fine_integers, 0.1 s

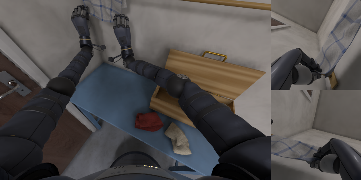R 730 87 430, 88 9 47, -48 19 86, 0, tips 16 43 126, 21 56 127, 4 48 126, -13 47 122, -28 49 110. L 811 267 445, 90 -5 44, 44 -2 -90, 0, tips 14 -42 125, 22 -53 126, 4 -51 125, -13 -47 122, -28 -49 110. Base. Head 0 52. Camera 125 0 615, 61 0 -79, 0 -100 0
72974,8670,42996,6745,9537,12782,0,1596,4321,12551,2078,5598,12667,387,4790,12563,-1251,4682,12173,-2778,4862,10958,81141,26749,44511,-8455,8969,-14395,0,1441,-4201,12513,2226,-5251,12609,446,-5091,12528,-1264,-4676,12204,-2790,-4930,10952,0,0,0,-1,9092

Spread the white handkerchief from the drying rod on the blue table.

72602,8782,42972,6745,9537,12782,21,1686,6271,11821,2063,4287,12158,446,4320,12326,-1251,4675,12173,-2774,4904,10955,80767,26835,44383,-8398,9063,-14546,0,1620,-5953,11869,2047,-4179,12195,473,-4643,12289,-1264,-4668,12204,-2749,-5010,10947,0,0,3,-2,9087
